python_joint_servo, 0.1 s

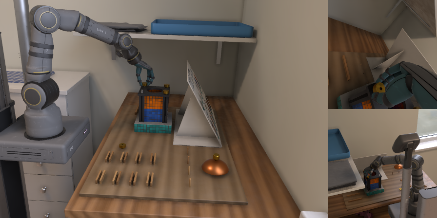R joints 6 1 46 112 -10 31 15, 403 282 997, -1 0 -100, 85 52 -1, 18, tips 12 24 104, 20 54 105, 5 56 105. Torso joints 495. Base. Camera 579 -1007 1344, -6 94 -34, 100 8 3
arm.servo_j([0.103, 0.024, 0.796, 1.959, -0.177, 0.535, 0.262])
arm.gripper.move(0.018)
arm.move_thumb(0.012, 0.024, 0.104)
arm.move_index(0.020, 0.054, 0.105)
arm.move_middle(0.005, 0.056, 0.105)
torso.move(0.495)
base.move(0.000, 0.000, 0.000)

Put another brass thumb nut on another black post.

arm.servo_j([-0.049, 0.093, 0.797, 1.901, -0.680, 0.771, 1.085])
arm.gripper.move(0.003)
arm.move_thumb(0.014, 0.034, 0.102)
arm.move_index(0.019, 0.048, 0.103)
arm.move_middle(0.005, 0.049, 0.103)
